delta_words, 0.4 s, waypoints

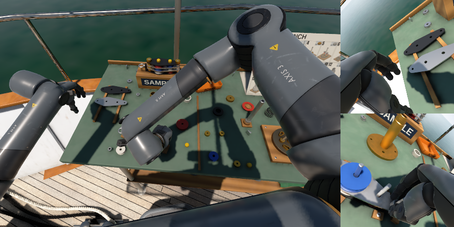R -41 569 265, 0 100 0, 35 0 94, 9, tips 17 33 124, 25 59 125, 6 60 125, -13 42 57. L -393 503 425, -2 100 -1, 10 -1 -100, 68, tips 17 -4 124, 27 -89 125, 6 -89 125, -13 -40 67. Base. Head -10 54. Camera 609, 0 81 59, 100 0 0

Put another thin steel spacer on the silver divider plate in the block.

R up 15 tipaway 0 open 15t500491500i501511500m500510500r500499503 L right 64 down 33 away 67 cw 8 open 1t500500500i500500500m500499500r500500500 B500500500
